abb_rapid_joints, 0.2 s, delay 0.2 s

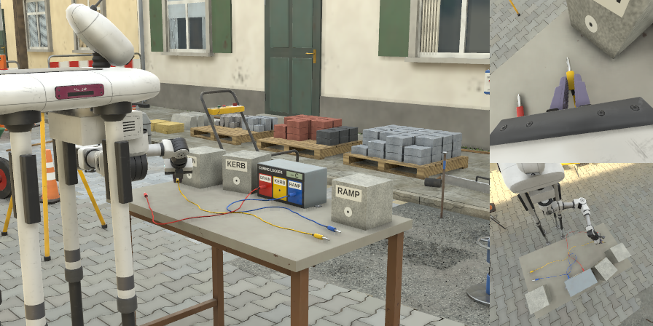R joints -87 85 91 106 139 81 -80, 729 402 859, 38 59 -71, 84 -54 0, 12. Torso joints 573. Base. Camera -765 -1611 1440, 67 72 -20, 73 -68 -1
MoveAbsJ [-87.1,85.2,91.5,106.4,138.6,80.6,-80.1], vmax, fine, tool0;
g_MoveTo 12.0;
Set_torso [573.3];
Set_base [0.0,0.0,0.0];

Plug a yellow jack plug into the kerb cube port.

MoveAbsJ [-83.9,85.5,90.7,110.8,136.2,74.4,-71.7], vmax, fine, tool0;
g_MoveTo 0.0;
